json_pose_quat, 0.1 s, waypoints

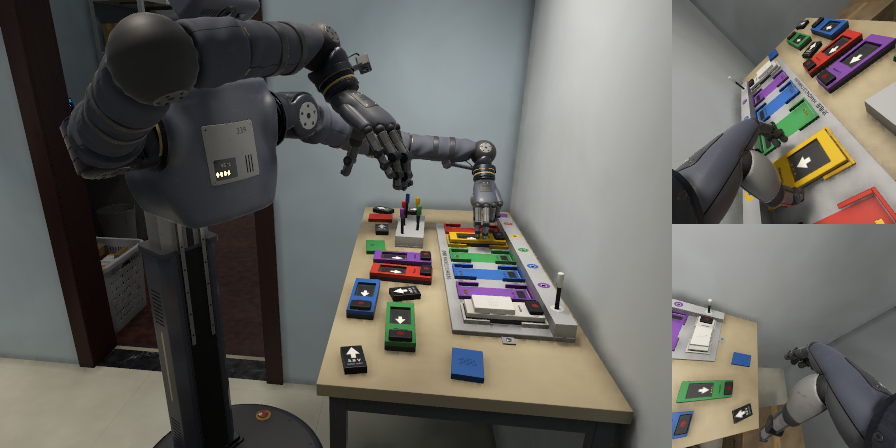R 440 32 1159, 0 0 -100, 100 0 0, 96, tips 15 -12 123, 21 106 124, 4 106 125, -13 107 122, -28 104 102. L 394 622 878, 3 1 -100, -52 86 -1, 71, tips 15 -3 124, 24 -89 126, 6 -89 125, -10 -42 58, -22 -41 53. Base. Camera 861 -589 1346, -59 73 -34, 78 63 -1
{"right": {"position": [0.440, 0.032, 1.159], "rotation": [0.000, -0.707, -0.707, 0.000], "gripper": 0.096, "thumb": [0.015, -0.012, 0.123], "index": [0.021, 0.106, 0.124], "middle": [0.004, 0.106, 0.125], "ring": [-0.013, 0.107, 0.122], "little": [-0.028, 0.104, 0.102]}, "left": {"position": [0.394, 0.622, 0.878], "rotation": [0.014, -0.269, 0.963, 0.001], "gripper": 0.071, "thumb": [0.015, -0.003, 0.124], "index": [0.024, -0.089, 0.126], "middle": [0.006, -0.089, 0.125], "ring": [-0.010, -0.042, 0.058], "little": [-0.022, -0.041, 0.053]}, "base": [0.000, 0.000, 0.000]}

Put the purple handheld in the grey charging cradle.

{"right": {"position": [0.439, 0.032, 1.159]}, "left": {"position": [0.373, 0.582, 0.886], "rotation": [0.013, -0.268, 0.963, 0.000], "gripper": 0.085, "thumb": [0.015, 0.004, 0.124], "index": [0.024, -0.096, 0.125], "middle": [0.006, -0.097, 0.125], "ring": [-0.010, -0.040, 0.065], "little": [-0.021, -0.039, 0.059]}}
